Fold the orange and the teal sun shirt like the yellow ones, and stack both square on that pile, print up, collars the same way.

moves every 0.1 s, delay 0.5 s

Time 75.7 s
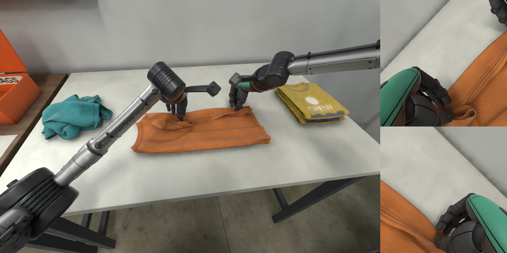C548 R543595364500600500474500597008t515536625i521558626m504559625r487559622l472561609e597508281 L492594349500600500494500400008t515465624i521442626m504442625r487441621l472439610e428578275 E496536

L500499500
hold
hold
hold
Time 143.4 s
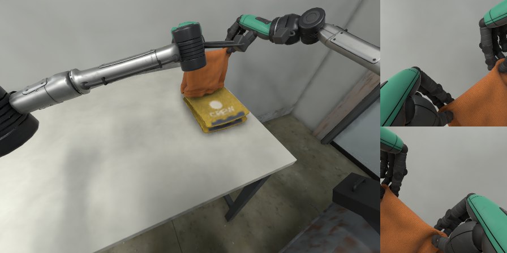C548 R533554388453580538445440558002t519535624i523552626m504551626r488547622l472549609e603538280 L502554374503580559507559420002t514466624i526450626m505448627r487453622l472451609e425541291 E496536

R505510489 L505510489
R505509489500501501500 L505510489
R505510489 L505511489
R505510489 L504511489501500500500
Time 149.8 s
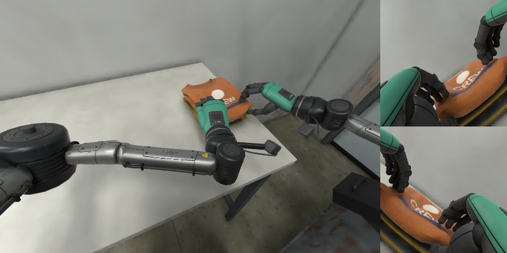C548 R548586354453577543448436557034t515523624i521571625m504571626r487571622l472573609e621552246 L517586340499576565508565424034t515478624i521429625m504429625r487429622l473426609e434559288 E496536

R500499499
hold
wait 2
R502498498 L500497497
R503495496 L500495495e501495502
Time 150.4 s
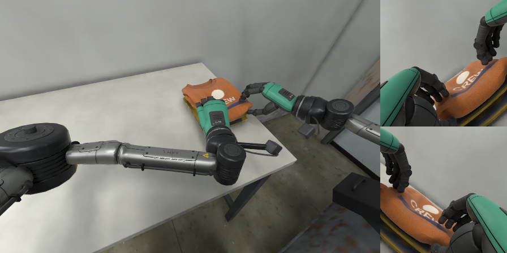C548 R548585353453577543448436557034t515523624i521571625m504571626r487571622l472573609e621551246 L518585339499576565508565424034t515478624i521429625m504429625r487429622l473426609e435559288 E496536

R504494495e502499494 L500493494
R504493495 L500493494
R504495495 L500494494
R504494496 L500494494
R504494496 L500494494
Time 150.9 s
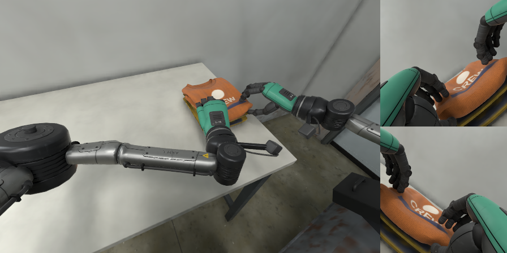C548 R549585353453577543448436557034t515523624i521571625m504571626r487571622l472573609e622550245 L518585339499576565508565424034t515478624i521429625m504429625r487429622l473426609e435558288 E496536

R504493496e502498494 L499493494
R503490497499501498500e503491496 L495490495497499501500
R503487499498503495500 L491486495494499501500
R503484500497504494500 L489484495494500501500
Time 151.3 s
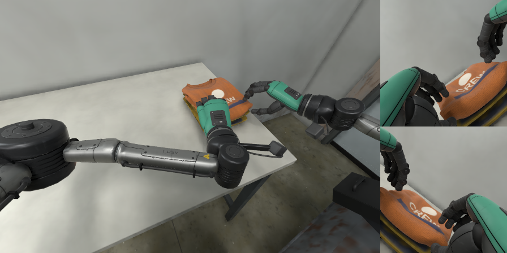C548 R550582351453577543448436557034t515523624i521571625m504571626r487571622l472573609e623549243 L518582336499576565508565424034t515478624i521429625m504429625r487429622l473426609e435557288 E496536

R503485500496504494500 L487485495494500502500
R504484500497504495500 L488485496493499502500
R504485501497504495500 L487485496493499501500
R502485503495505495500 L480487496493499500500e483492499
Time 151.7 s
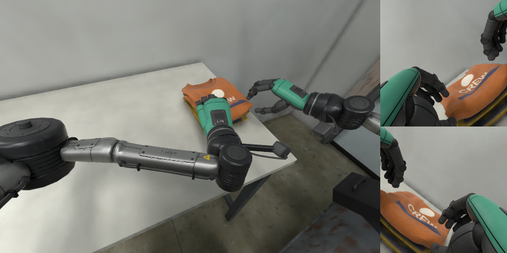C548 R552579349455578543448438558034t515523624i521571625m504571626r487571622l472573609e624544241 L516578334498578562508562422034t515478624i521429625m504429625r487429622l473426609e433556289 E496536

R500484506494507496500 L472489497494499500500
R499484508495508497500 L468490497494498500500
R499484508495508497500 L468491497493498499500
R500484508494508497500 L468491498493498499500
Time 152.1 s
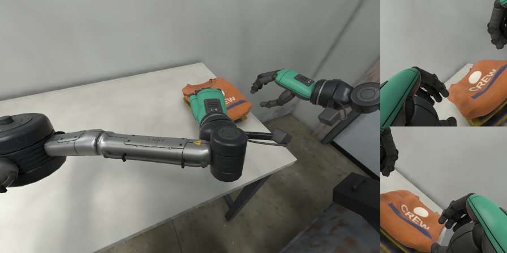C548 R554572349464583542447445564034t515523624i521571625m504571626r487571622l472573609e625537242 L511572332496584554507555416034t515478624i521429625m504429625r487429622l473426609e429554289 E496536

R500483508494508497500 L468491498493498500500e473494489
R500483508495508496500 L468491497493499500500e473493488
R500483507495508496500 L468490497494499499500e474494487
R499485507494508496500 L468492497494498499500e474496486
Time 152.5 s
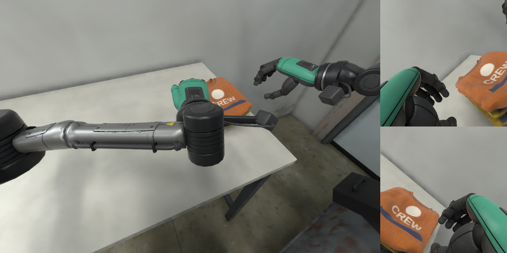C548 R555566352473588538451453573033t515523624i521571625m504571626r487571622l472573609e624539245 L499567330495589546509546412034t515478624i521429625m504429625r487429622l473426609e418552286 E496536

R499484508494508497500 L468491498493498499500
R499484508495508497500 L468491498493498500500
R499485507495507497500 L471491497494498500500
R500490504497504498500 L482494498496499500500
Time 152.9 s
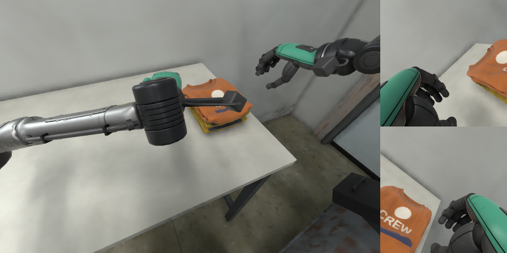C548 R555559356482593533458462583033t515523624i521571625m504571626r487571622l472573609e621543253 L485564329495593537511537408034t515478624i521429625m504429625r487429622l473426609e406550281 E496536

hold
R501500500500500499500
hold
hold
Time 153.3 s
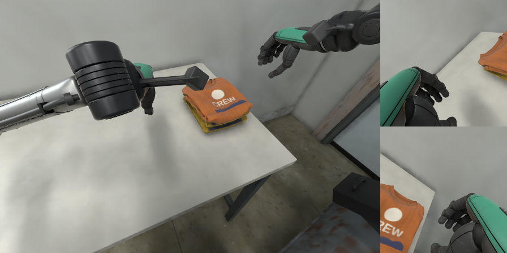C548 R555552358489596527467471590033t515523624i521571625m504571626r487571622l472573609e616545263 L471560327496596528514528405034t515478624i521429625m504429625r487429622l473426609e396548274 E496536

hold
hold
R499505499498496501500t500497500i500502500m500502499r500503500l500503500 L512502503499501498500t500502500i500498500m500497500r501497499l500498500
R499511499497493501500 L524505506498502497500
